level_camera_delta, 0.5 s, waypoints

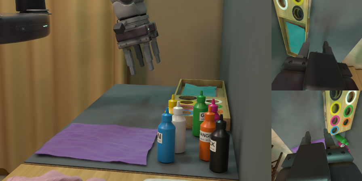R 20 193 1205, 27 96 -5, 95 -27 -17, 45. L 49 193 1362, 27 96 -5, -95 27 17, 45. Base. Camera 337, 0 21 98, 100 -1 0

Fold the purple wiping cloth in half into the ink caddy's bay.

R499500498500500500500 L499500498500500500500 B484378499
